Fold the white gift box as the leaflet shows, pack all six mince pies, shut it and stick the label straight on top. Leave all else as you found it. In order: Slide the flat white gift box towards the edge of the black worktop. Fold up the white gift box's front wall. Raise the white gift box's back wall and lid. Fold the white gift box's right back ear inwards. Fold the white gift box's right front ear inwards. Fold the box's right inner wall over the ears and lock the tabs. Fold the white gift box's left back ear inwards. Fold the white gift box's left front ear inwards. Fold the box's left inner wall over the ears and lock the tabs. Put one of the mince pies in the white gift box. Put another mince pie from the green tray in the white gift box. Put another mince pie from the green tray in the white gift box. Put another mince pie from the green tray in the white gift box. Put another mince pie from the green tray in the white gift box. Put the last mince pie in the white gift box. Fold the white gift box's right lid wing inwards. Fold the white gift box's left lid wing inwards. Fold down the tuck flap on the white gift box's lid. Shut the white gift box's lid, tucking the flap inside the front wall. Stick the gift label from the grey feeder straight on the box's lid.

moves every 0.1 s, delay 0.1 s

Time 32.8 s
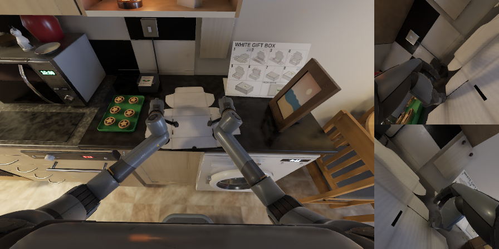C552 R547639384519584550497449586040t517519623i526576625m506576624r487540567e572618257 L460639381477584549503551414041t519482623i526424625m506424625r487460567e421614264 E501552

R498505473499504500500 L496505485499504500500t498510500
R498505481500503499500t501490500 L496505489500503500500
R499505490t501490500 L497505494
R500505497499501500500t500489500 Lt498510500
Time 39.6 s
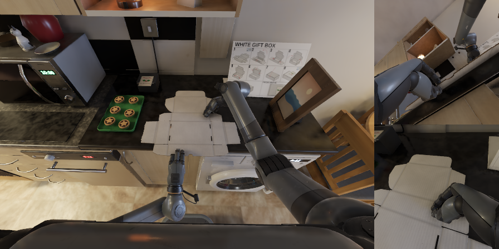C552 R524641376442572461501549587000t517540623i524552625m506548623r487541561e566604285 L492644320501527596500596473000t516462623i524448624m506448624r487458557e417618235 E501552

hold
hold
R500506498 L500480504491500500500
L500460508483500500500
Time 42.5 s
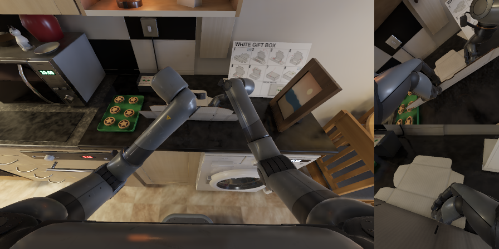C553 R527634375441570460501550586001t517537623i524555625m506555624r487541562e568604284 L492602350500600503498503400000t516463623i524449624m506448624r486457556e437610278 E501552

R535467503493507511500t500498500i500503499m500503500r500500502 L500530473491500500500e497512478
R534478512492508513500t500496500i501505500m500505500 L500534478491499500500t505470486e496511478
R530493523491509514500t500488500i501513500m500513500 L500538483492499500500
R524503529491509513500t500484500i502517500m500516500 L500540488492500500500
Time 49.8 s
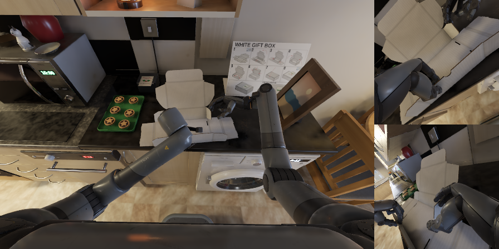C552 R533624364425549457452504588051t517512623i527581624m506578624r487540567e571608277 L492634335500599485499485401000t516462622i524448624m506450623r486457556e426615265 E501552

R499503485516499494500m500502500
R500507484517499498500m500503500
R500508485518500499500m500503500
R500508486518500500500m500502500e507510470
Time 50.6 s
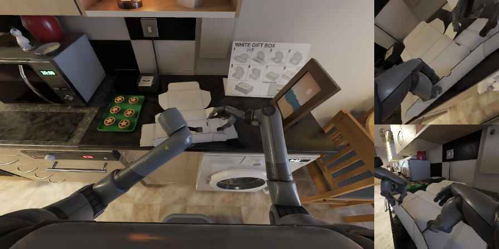C552 R532629352429569487452466581052t517512623i527581624m506581624r487540567e572619254 L492634335500599485499485401000t516462622i524448624m506450623r486457556e426615265 E501552

R500505497505500500500 L501506500
R500503499
L501505500
R500501501500500500500
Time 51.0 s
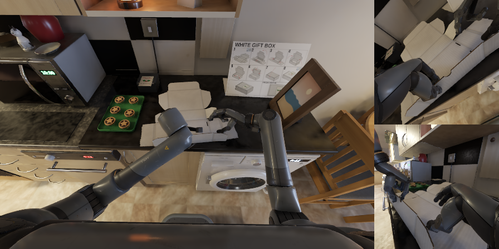C552 R532631350429570491452461579052t517512623i527581624m506581624r487540567e572620250 L492634335500599485499485401000t516462622i524448624m506450623r486457556e426615265 E501552

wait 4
R501501502
hold
R501501501
hold
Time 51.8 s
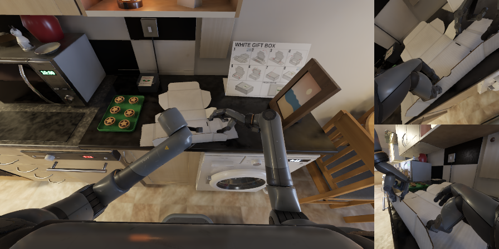C552 R532631351429570491452461578052t517512623i527581624m506581624r487540567e572620250 L492634335500599485499485401000t516462622i524448624m506450623r486457556e426615265 E501552

hold
R500497507492500500500
R501494513484500500500
R501494516481500500500
R501494516480501501500
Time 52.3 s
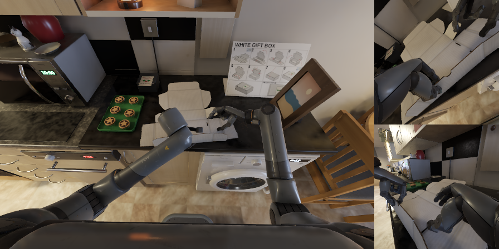C552 R533629354429568480452474583052t517512623i527581624m506581624r487540567e573618255 L492634335500599485499485401000t516462622i524448624m506450623r486457556e426615265 E501552

R500493515481501501500
R501493515481500500500
R501494516481500500500
R501494517481501500500
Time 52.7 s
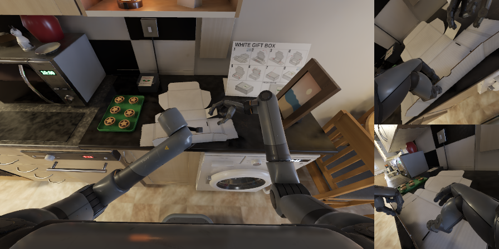C552 R533626359429559461452499588052t517512623i527581624m506581624r487540567e575613267 L492634335500599485499485401000t516462622i524448624m506450623r486457556e426615265 E501552

R500496517481501501500
R500498517482501501500
R501500517482502502500
R502501517482503503500 Lt504471486i499515493m500509496
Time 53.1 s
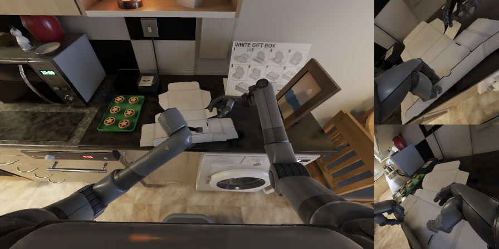C552 R533624365428544447452523585052t517512623i527581624m506581624r487540567e575605280 L492634335500599485499485401000t516462622i524448624m506450623r486457556e426615265 E501552

R502502518482503503500
R503503519482503502500
R509505519485503500500
R517507517490503498500t500501500
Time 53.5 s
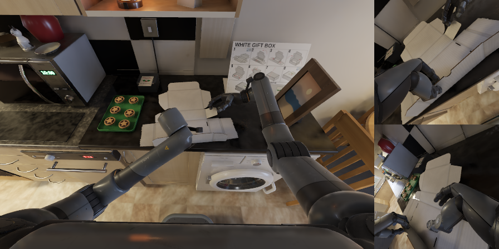C552 R534624373424526440455544577052t517512623i527581624m506581624r487540567e573594292 L492634335500599485499485401000t516462622i524448624m506450624r486457556e426615265 E501552

R522507513496503494500t500505500i500498500m500498500r500500499
R524506508502502490500t500501500m500499500
R520506503507501487500i500499500
R515505500509501485500
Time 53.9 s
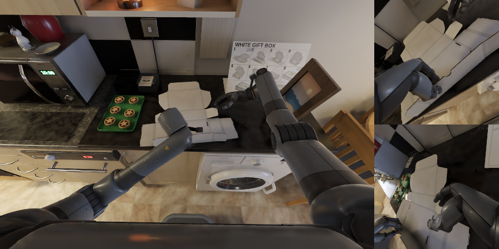C552 R543627377425532442462551577049t517515623i527580624m506580624r487540566e573583300 L492634335500599485499485401000t516462622i524448624m506450624r486457556e426615265 E501552

R512504498510501484500r500500501
R511503497511501484500
R512504497511500484500
R512504497510500484500
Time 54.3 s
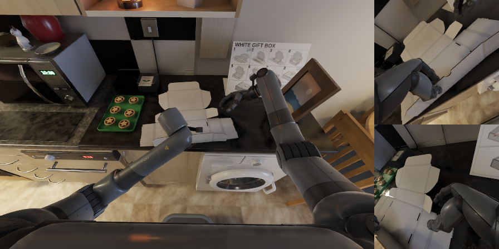C552 R549629376435558451475545586050t517514623i527580624m506580624r487540567e579593291 L492634335500599485499485401000t516462622i524448624m506450624r486457556e426615265 E501552

R510506497510499485500
R508508496509498484500
R505510495508497485500
R503510495506497487500
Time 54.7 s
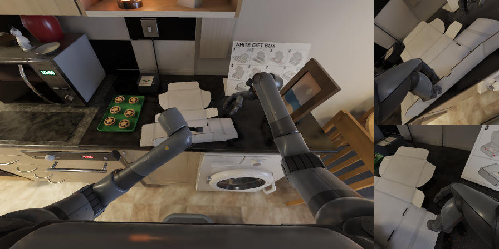C552 R553632375453578460484537592050t517514623i527580624m506580624r487540567e583598284 L492634335500599485499485401000t516462622i524448624m506450624r486457556e426615265 E501552

R502507497503498492500
R500503499501499497500
hold
hold
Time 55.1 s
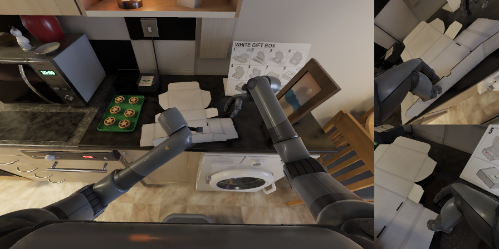C552 R554635374462585463485534593050t517514623i527580624m506580624r487540567e585600281 L492634335500599485499485401000t516462622i524448624m506450624r486457556e426615265 E501552

R501500505496507503500t500499500i500501500m500501500 L501502500
R501498509493513507500 L500500500
R500498511492515508500m500501500 L500498501500502500500
R500498510492516508500 L500497501500504500500
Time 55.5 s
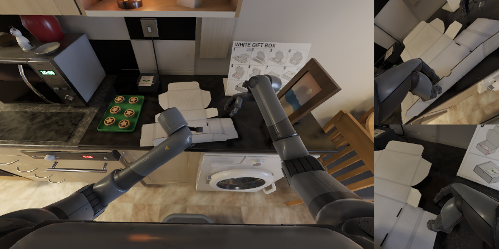C552 R554634376452579463494540592051t517513623i527580624m506580624r487540567e583600282 L492634335500599485499485401000t516462622i524448624m506449624r486457556e426615265 E501552

R500497509492516508500 L499498501500506500500
R500497509492515507500 L498499501500507500500
R500497509492515507500 L499499502500507500500
R500497510492516507500 L499500502500505500500
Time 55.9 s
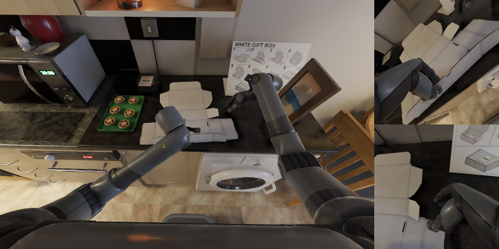C552 R553633380435568467510551585051t517513623i527581624m506581624r487540567e581598285 L491633335498599485490485402000t517462622i524447624m506450624r486457556e424614265 E501552

R501498510492516508500
R501498510492516508500
R501497510493516507500
R500497510493515507500
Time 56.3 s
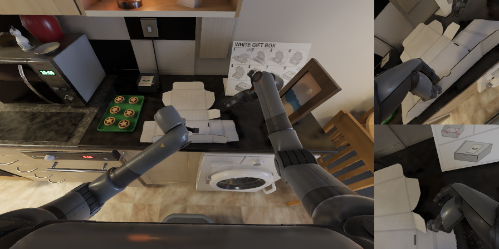C552 R553631385420556477523563574051t517513623i527581624m506581624r487540567e578597287 L491633336497599485487485402000t517462622i524448624m506450624r486457556e423614265 E501552

R500498509492515508500
R501498510492516508500
R501498510492516507500
R501497510492515507500
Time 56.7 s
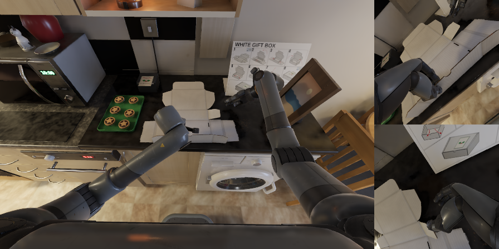C552 R553630390411544491531575559051t517513623i527581624m506581624r487540567e576597288 L491633336498599485487485402000t517462622i524448624m506450624r486457556e423614265 E501552

R501497510492515507500
R501499511493515507500
R496502512494512506500
R490505513495509505500
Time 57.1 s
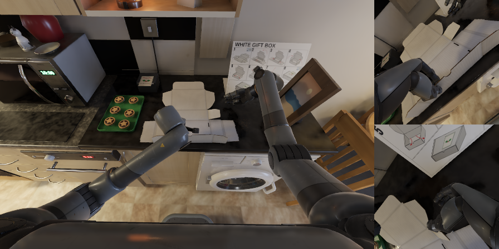C552 R553629395406534507534584543051t517513623i527581624m506581624r487540567e574596290 L491633336498599485487485402000t517462622i524448624m506450624r486457556e423614265 E501552

R483509516498506502500
R480512516
R486508511500500500500 L500500500
R495503504
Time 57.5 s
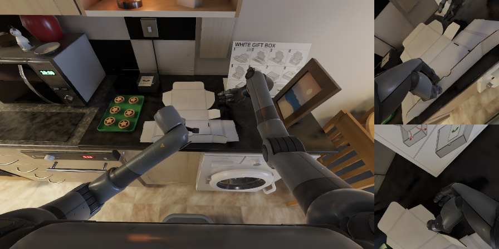C552 R546632401406531512533586538051t517513623i527581624m506581624r487540567e569592295 L491633336498599485487485402000t517462622i524448624m506450624r486457556e423614265 E501552

hold
hold
hold
R500501500 Li499517492m500510494
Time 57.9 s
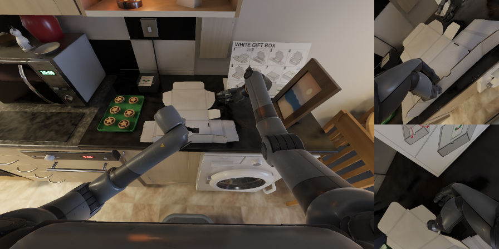C552 R545633402406531512533586538051t517513623i527581624m506581624r487540567e568591296 L491633336497599485487485402000t517462622i524448624m506450624r486457556e423614265 E501552

Lt503472487
hold
L500502499500496500500
L500504498500492500500
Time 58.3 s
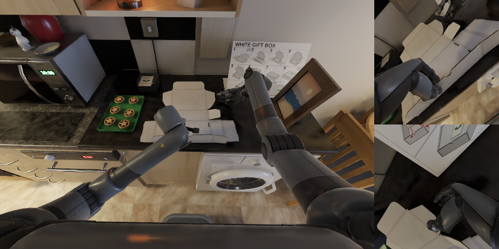C552 R545633402406531512533586538051t517513623i527581624m506581624r487540567e568591296 L491633336498599485488485402000t517462623i524448624m506450624r486457556e423614265 E501552

L500505497500491500500
L500506497500491500500
L500506498500494500500
L500506499t504470486i499514493m500510495
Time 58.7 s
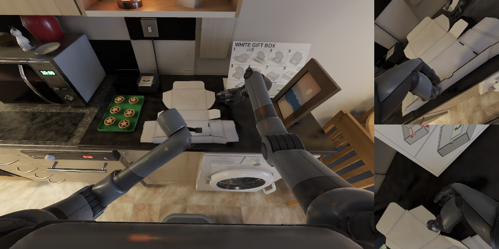C552 R545633402406531512533586538051t517513623i527581624m506581624r487540567e568591296 L491634335500599486501486401000t516463623i524449623m506449623r486457556e426615264 E501552

hold
hold
R490500503
R481499506501499500500 L500507500
R477499507501498499500 L500506500
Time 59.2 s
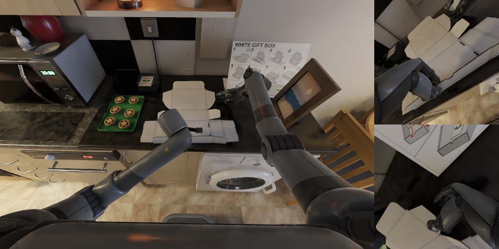C552 R544633402406531512533586538051t517513623i527581624m506581624r487540567e568591297 L491634335500599487502487401000t515463623i524450623m506449623r486457556e426615264 E501552

R478498506501498499500
R482496503504498500500
R486493498507497500500
R493487492512496499500
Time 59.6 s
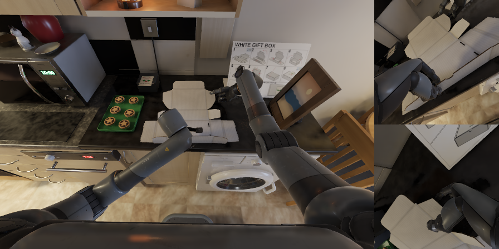C552 R535631404406532510533585542051t517513623i527581624m506581624r487540567e564590297 L491634335500599487502487401000t515463623i524450623m506449623r486457556e426615264 E501552

R498483487517495500500
R500485484518494501500
R499488483517493502500
R499493483517491504500
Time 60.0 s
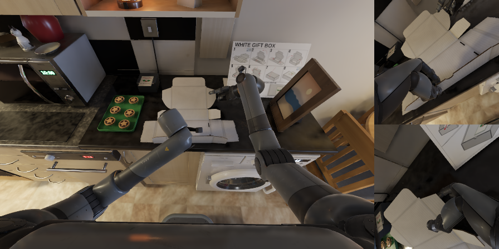C552 R533625399405530510529573562051t517513623i527581624m506581624r487540567e565601288 L491634335500599486502486401000t515463623i524450623m506449623r486457556e426615264 E501552

R499497483516490505500e510515479
R498499482516490505500e511512481
R499500482515490505500
R499500483514489506500
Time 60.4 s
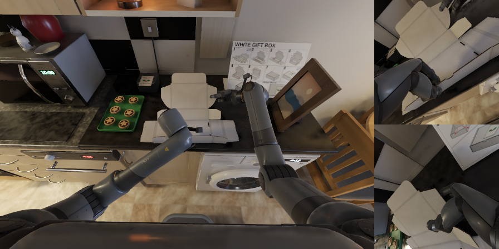C552 R532622391403522503516556581052t517513623i527582624m506581624r487540567e568608278 L491634335500599486502486401000t515463623i524450623m506449623r486457556e426615264 E501552

R498501484514488505500
R498503486513487504500 Lt506470486i499513494
R498505487511485504500
R498505487510484504500i500498500
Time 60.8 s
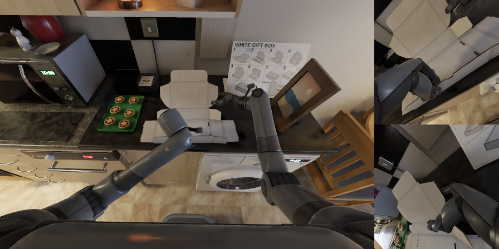C552 R531622383402516490497538593052t517513623i527582624m506581624r487540567e570610275 L491634335500599487502487401000t516463623i524450623m506449623r486457556e426615264 E501552

R498504487510484503500
R499503487511485500500i500497500
R499502488511485497500
R499502488511485496500
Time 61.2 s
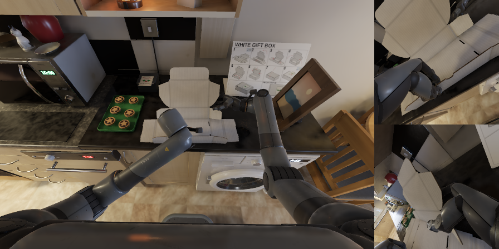C552 R530624376406516470474522594052t517513623i527582624m506581624r487540567e571607278 L491634335500599486502486401000t516463623i524450623m506449623r486457556e426615264 E501552

R500502489510486496500i500496500
R500502493506491497500i500496501
hold
Ri500495500
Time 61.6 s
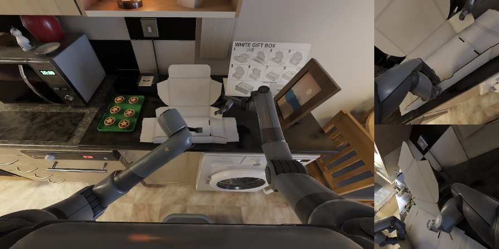C552 R531625371414525456457511590052t517513623i527582625m506581624r487540567e573604282 L491634335500599486502486401000t516463623i524450623m506449623r486457556e426615264 E501552

hold
R499500500501499499500
R497497495504496495500
R496494491507494490500
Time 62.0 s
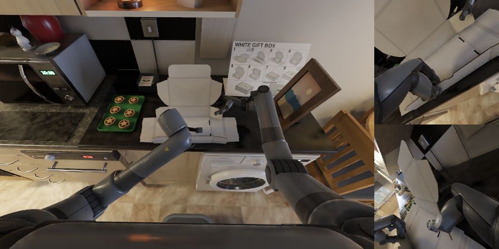C552 R530625371414527455457510589052t517513623i527581625m506581624r487540567e573604282 L491634335500599486502486401000t516463623i524450623m506449623r486457556e426615264 E501552

R495493488509494488500
R495494487511494489500
R496499486512496490500
R498503486513499492500
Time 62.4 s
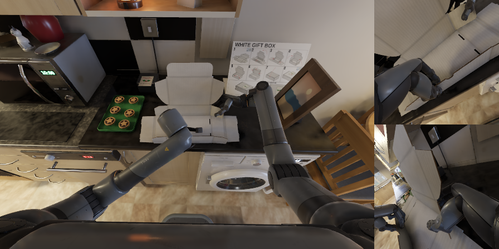C552 R529622366424546454450505587051t517513623i527581625m506581624r487540567e575606279 L491634335500599486502486401000t516463623i524450623m506449623r486457556e426615264 E501552

R500505485514500494500
R500507483515499496500
R499510483517499498500
R499512484518499500500
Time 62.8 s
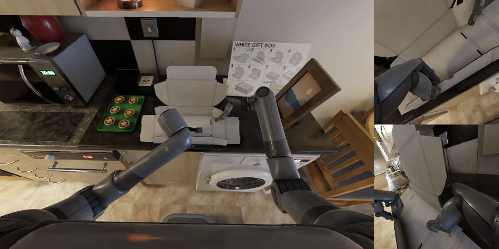C552 R529624360430562465450491586053t517513623i527582625m506581624r487540567e576612269 L491634335500599486502486401000t516463623i524450623m506449624r486457556e426615264 E501552

R499512485516499501500i499494499
R499512486514499500500
R499511488512498500500 L499505500
R498509490510498500500t500500501
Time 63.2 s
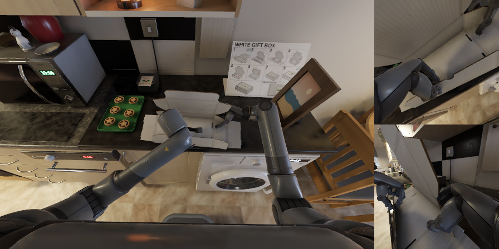C552 R530628355430569483451470582052t517513623i527581624m506581624r487540567e575617257 L491634335500599486501486401000t515463623i524450623m506448624r486457556e426615264 E501552

R498507493506499500500 Lt507470485i499512494
R499505496503499500500i500495500
Ri500497501 L500504500m500514493
L500505500
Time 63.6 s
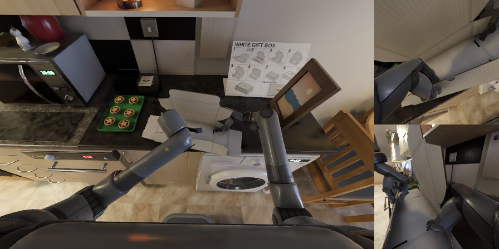C552 R530631352430570489450462578052t517512624i527579624m506581624r487540567e574618252 L491634335500599486501486401000t515462622i524450623m506447625r486457556e426615264 E501552

R500501500500500501500t500501499 L500505500
Ri500498500 L500505500
Ri500499500
L500506500
